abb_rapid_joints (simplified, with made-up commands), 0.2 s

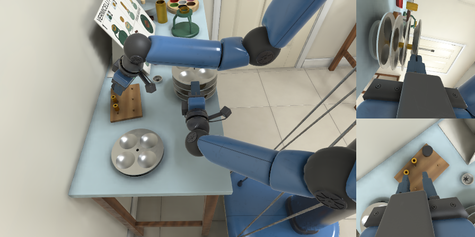R joints 0 17 82 -16 -71 27, 647 -270 932, 47 -25 -84, -43 -90 3, 33. L joints -39 14 51 109 -56 -30, 391 -257 935, 0 -100 1, 1 1 100, 3. Torso joints 777. Base. Camera 414 275 1442, 5 -61 -79, -100 0 -6
T_ROB_R: MoveAbsJ [-0.4,17.1,82.4,-15.8,-71.0,27.0], v10, fine, tool0;
T_ROB_R: g_MoveTo 32.8;
T_ROB_L: MoveAbsJ [-38.7,14.2,51.4,108.9,-55.7,-30.2], v10, fine, tool0;
T_ROB_L: g_MoveTo 2.5;
Set_torso [776.7];
Set_base [0.0,0.0,0.0];

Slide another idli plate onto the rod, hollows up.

T_ROB_R: MoveAbsJ [-1.5,16.8,76.5,-15.5,-60.9,26.8], v200, fine, tool0;
T_ROB_L: MoveAbsJ [-38.7,14.4,50.8,109.3,-55.8,-30.7], v20, fine, tool0;
T_ROB_L: g_MoveTo 15.5;
Set_base [0.0,-0.2,0.0];
